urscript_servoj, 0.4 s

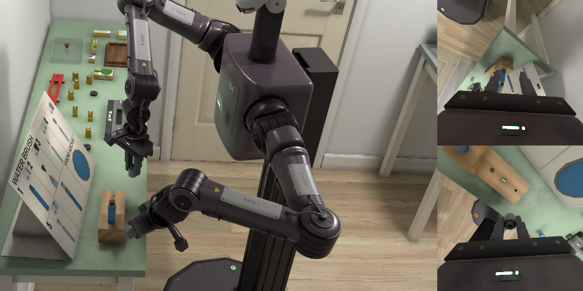R joints 115 17 -122 118 -58 11 -26, 374 -46 116, 0 0 -100, 54 -84 0, 24. L joints -15 82 16 125 -67 11 61, 408 260 172, 24 -49 -84, 90 43 0, 42. Torso joints 746. Base. Camera 645 1352 1298, -28 -75 -60, -96 26 12
servoj([2.0126, 0.3041, -2.1209, 2.0578, -1.0180, 0.1874, -0.4571]) # right
rq_move(199) # right
servoj([-0.2543, 1.4349, 0.2843, 2.1892, -1.1655, 0.1996, 1.0609]) # left
rq_move(158) # left
set_torso([0.746])
set_base([0.000, 0.000, 0.0000])

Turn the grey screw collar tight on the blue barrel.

servoj([2.1067, 0.2384, -2.0959, 2.0045, -1.0085, 0.3173, -0.8453]) # right
rq_move(255) # right
servoj([-0.5347, 0.9888, 0.3902, 2.2994, -0.9626, 0.0078, 0.9012]) # left
set_base([0.000, 0.000, -0.0005])
